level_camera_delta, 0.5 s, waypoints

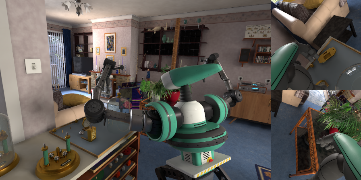R 533 176 1241, 1 100 0, -47 0 88, 96, tips 15 -12 123, 21 106 124, 4 106 125, -13 107 122, -28 104 102. L -205 246 1015, 1 100 1, 61 0 -79, 66, tips 15 -6 124, 24 -88 125, 6 -87 126, -10 -41 66, -21 -39 59. Base. Camera 1332, 1 22 97, 100 -4 0

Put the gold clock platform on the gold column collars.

R500500500t500500500 L398625600500494501501t500500500i500500500m500500500r500500500l501500500 B500500500
